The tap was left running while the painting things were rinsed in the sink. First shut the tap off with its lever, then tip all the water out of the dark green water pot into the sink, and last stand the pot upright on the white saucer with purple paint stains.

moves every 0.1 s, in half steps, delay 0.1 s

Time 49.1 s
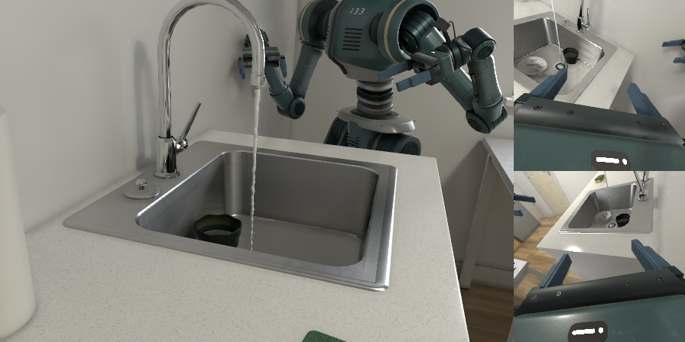C520 R504547579512539409401507490110e532583660 L574538514409542494492496600110e661563560

R500542500e501542498 L500542500e500542500
R500542500e500542500 L500542500e501542498
R500540500e498542499 L500540500e501542498
R500534500e493540496 L500534500e502538494
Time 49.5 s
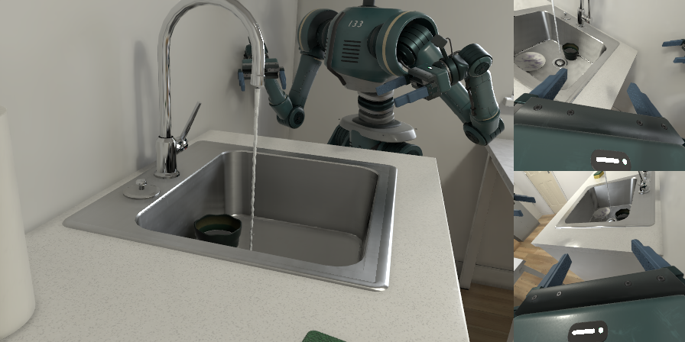C520 R504555579512539409401507490110e532592660 L574547514409542494492496600110e661572560

R500522500e490532493 L500522500e503530488
hold
hold
hold
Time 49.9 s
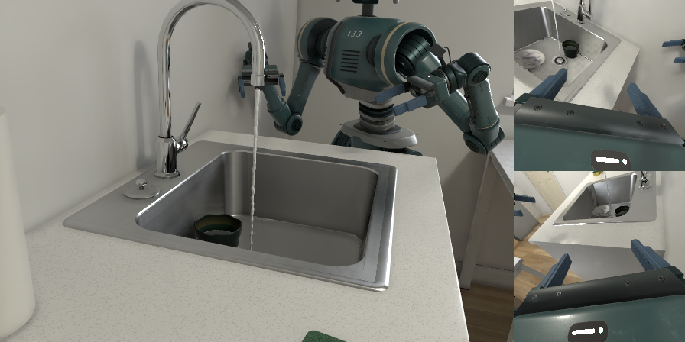C520 R504559579512539409401507490110e531598659 L574550514409542494492496600110e662578558

hold
hold
L488516499500500500460
L473532494499500498460
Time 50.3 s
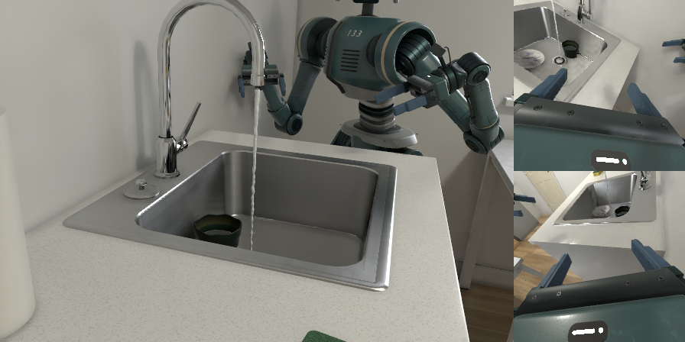C520 R504559579512539409401507490110e531598659 L574551514409542494492496600110e662578558

L451546488497502495460
L434556483495502494460
L423560478494502492460
L416556474490504491460
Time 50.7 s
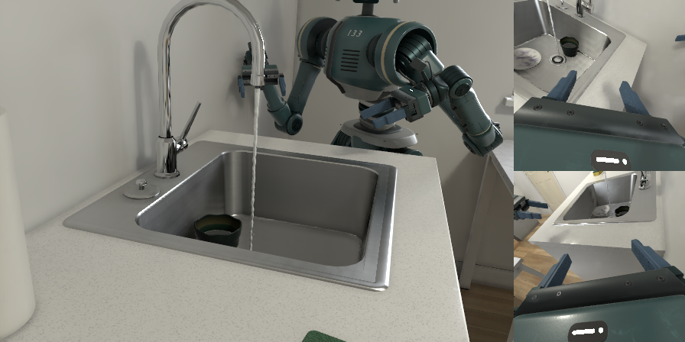C520 R504559579511539409401507490110e531598659 L563561511411544494493498600074e660579555

L409544468489504488460
L406534465489504487460
L403524462488504484460
L401514461486504483460
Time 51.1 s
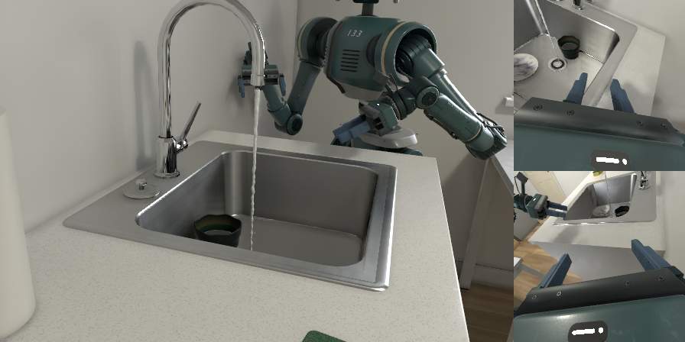C520 R504559579511539409401507490110e531598659 L544570505415552494497506600038e653577538

L401502461486506483466
L405494462486506483500
L415490463485506485500e424428416
L427488464485504485500e422452440
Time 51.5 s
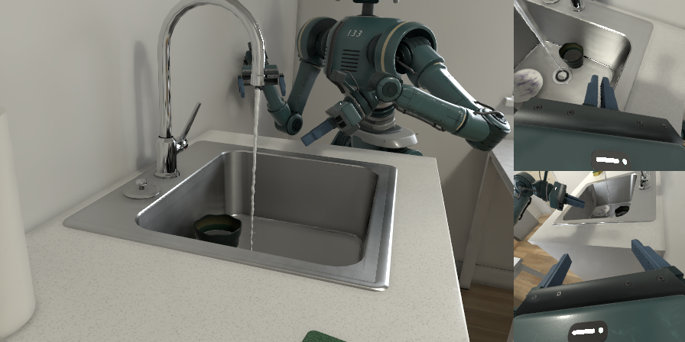C520 R504559579511539409401507491110e531598659 L524571497421561492503516599002e639564515

L433486466487504486500e411488464
L430482467487504486500e396508476
L425480470488506484500
L420478469485506481500
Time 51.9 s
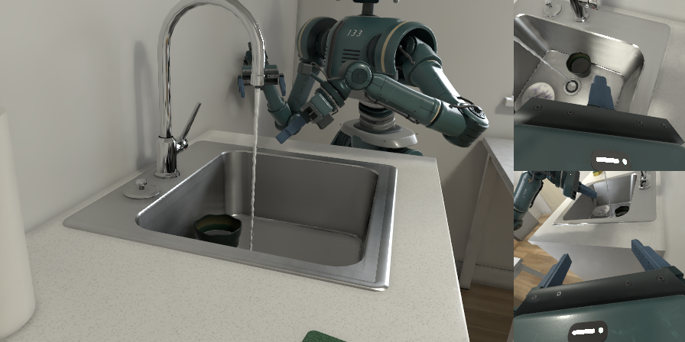C520 R504559579511539409401507491110e531598659 L509568490428568489508524597000e620559506

L414474467483508480500
L407470467481508480500
L407468467481508478500
L415470471483508479500
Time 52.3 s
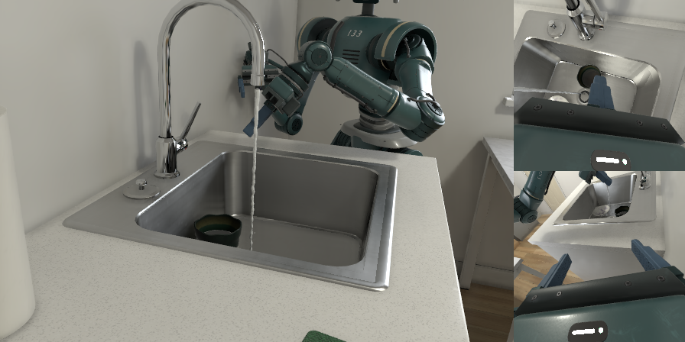C520 R504559579511539409401507491110e531598659 L490563483438577484518534592000e594556504

L426474475485506481500
L445480480487504488500
L464486488491502493500
L481494493497502497500
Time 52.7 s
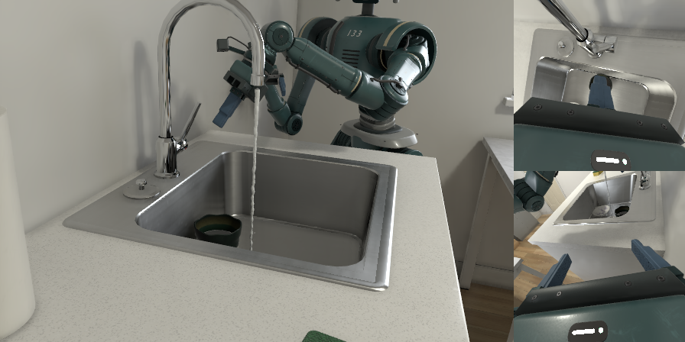C520 R504559579511539409401507490110e531598659 L476557478447582478527541587000e572546507

hold
L498500499498500499500
hold
hold
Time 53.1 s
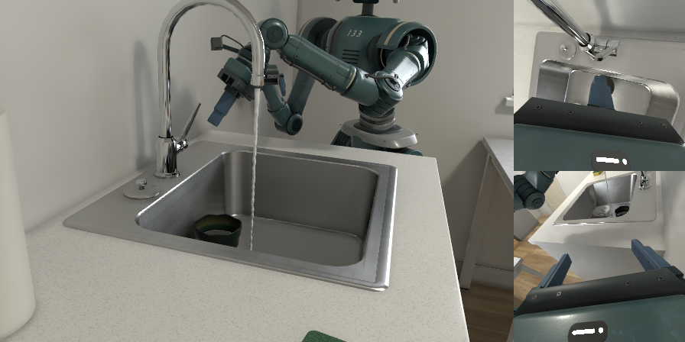C520 R504559579511539409401507490110e531598659 L475557478448582477528542586000e569543508

hold
L486496506
L471490513
L464486517
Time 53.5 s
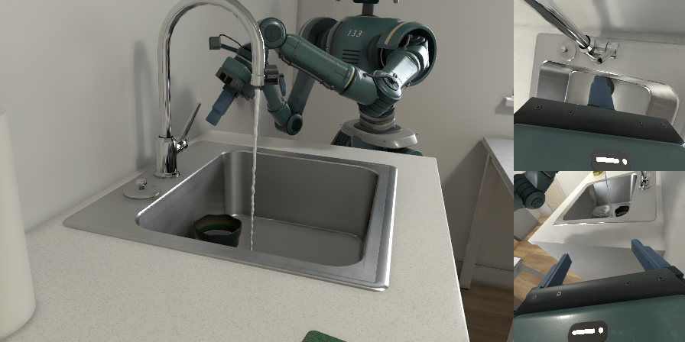C520 R504559579511539409401507490110e531598659 L473556479448582477528542587000e568543509

L467486513
L470486510
L469488512
L465488513
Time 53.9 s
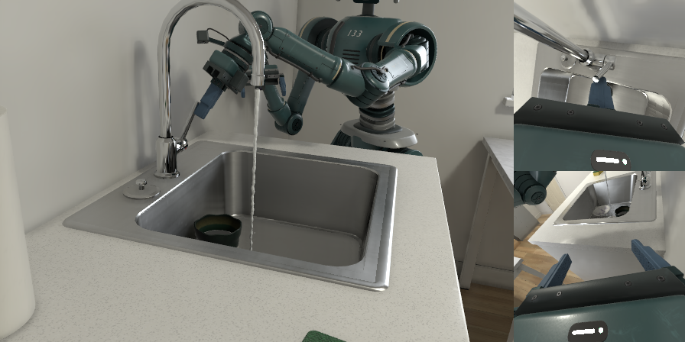C520 R505559579511539409401507490110e531598659 L467554481449583477528541587000e562539512

L465490515
L467494513
L471496513
L481498509
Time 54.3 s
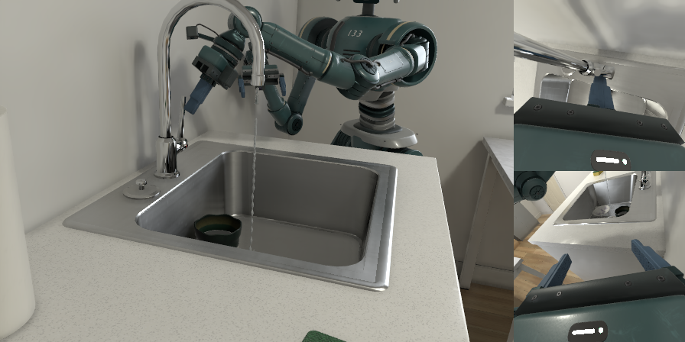C520 R504559579511539409401507490110e531598659 L461552483449583477528542587000e556535516

hold
hold
hold
hold
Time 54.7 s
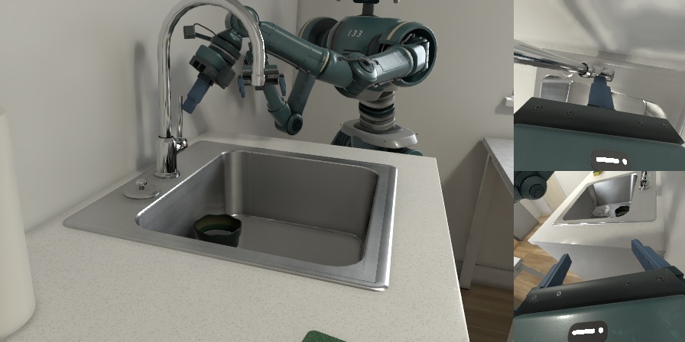C520 R504559579511539409401507490110e531598659 L460552483449583477528542587000e555534517

hold
L510506501503504503500
L528516496508506502540
L549538487510506501540
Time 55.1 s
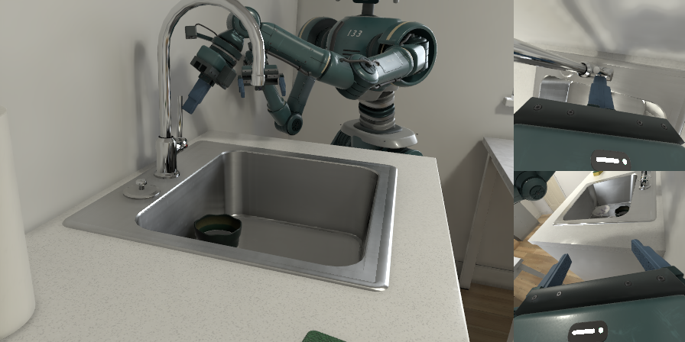C520 R504559579512539409401507490110e531598659 L462553483448582479529541587000e556535516

L558556486512506501540e554556472
L558574487513508499536
L553580488515508500500
L549586489515508500500
